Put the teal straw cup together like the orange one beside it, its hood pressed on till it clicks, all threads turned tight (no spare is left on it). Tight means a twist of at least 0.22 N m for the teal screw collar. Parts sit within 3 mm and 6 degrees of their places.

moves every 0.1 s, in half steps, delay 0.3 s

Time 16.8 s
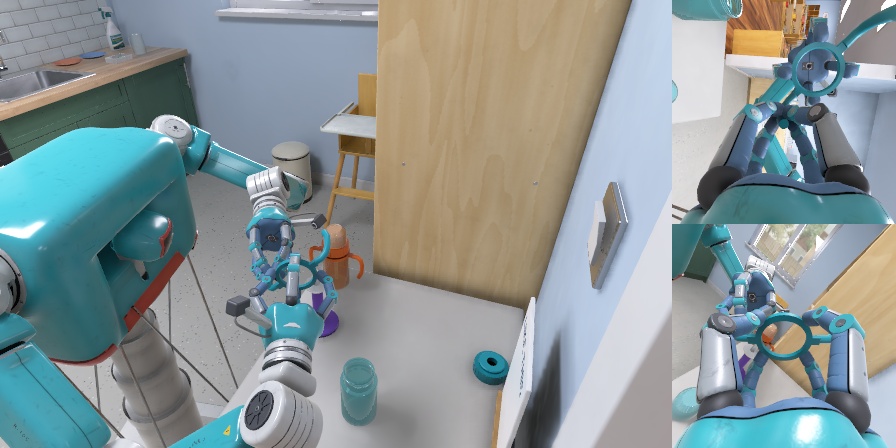C534 R477604370501489599600509500057t500465623i534500623m500535623r464500623e415647318 L467611383515519403573432498009t500507621i509500623m500484623r490500623e459638496

R497500480 L496496515t500519503i517500501r482500501
R497496472496500505500 L493492528m500492501
R500486473490500510500 L491490539r494500500
R503478478483500517500 L491486556504500499500t500503500e502484550
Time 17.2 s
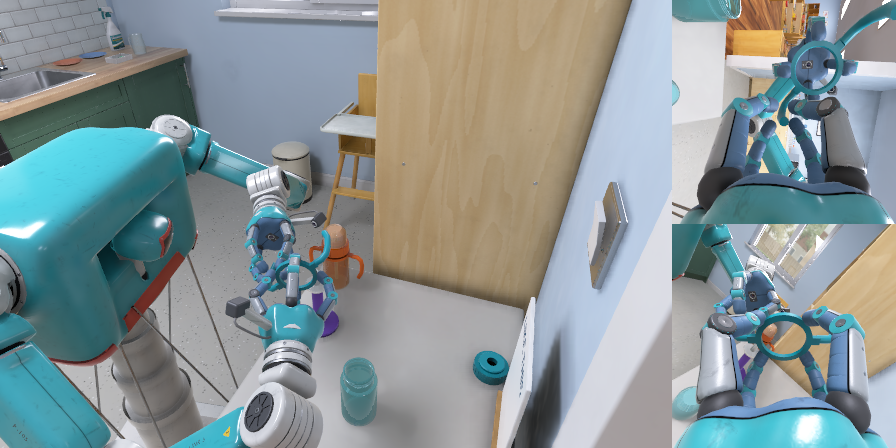C534 R477604369501489599600509500057t500465623i534500623m500535623r464500623e415647318 L467611384515519403572431497031t500519622i520500622m500475623r479500623e460637497

R504478482476500525500 L493480575512498499500e505464568
R506478488473500527500 L497472587520494497500i501500500e509442576
R507480490472502526500 L503466592528492497500e510422574
R508484491473504525500 L510464594534492495500e507410574
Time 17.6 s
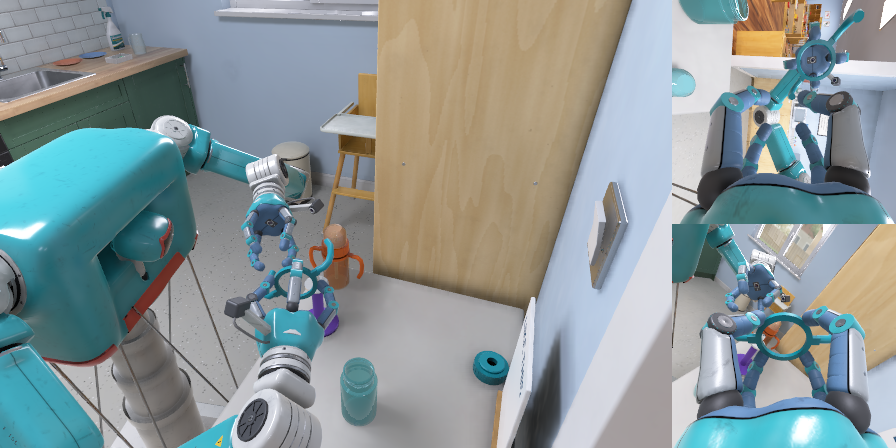C534 R478602363502499600598519498057t500465623i534500623m500535623r464500623e416642313 L466609394515522404572431496046t500529623i529500623m500470623r471500623e459636504

R511486492475504526500 L514462594534492495500e498406568
R512488493473506527500 L516460593534490495500
R511490494472508526500 L516460590534490495500
R511492494473510525500 L517462587535490494500
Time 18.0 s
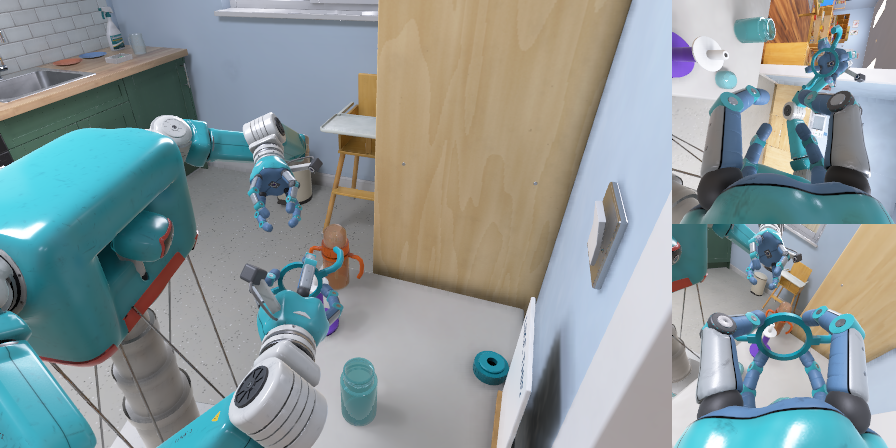C534 R480599360502519598592538491057t500465623i534500623m500535623r464500623e419631307 L468602414521541411571431485046t500529623i530500623m500470623r471500623e461620521

R512494496473510525500 L517462584535490494500
R512496496472512523500 L517464577534490495500
R513496498472514523500 L515468568532490496500
R513498498472514523500 L512476553529492496500
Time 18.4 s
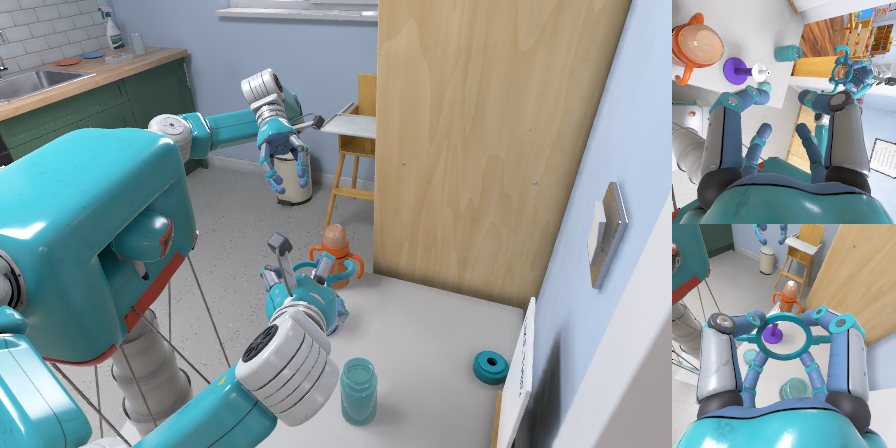C534 R483598359501539592582552476057t500465623i534500623m500535623r464500623e423619304 L472595434530561427569433473046t500529623i530500623m500470623r471500623e458602534

R513498498472514523500 L507484532524494495500
R513500498474516522500 L502490516515496497500
R513502498473518520500
R512504499471520519500m499483495
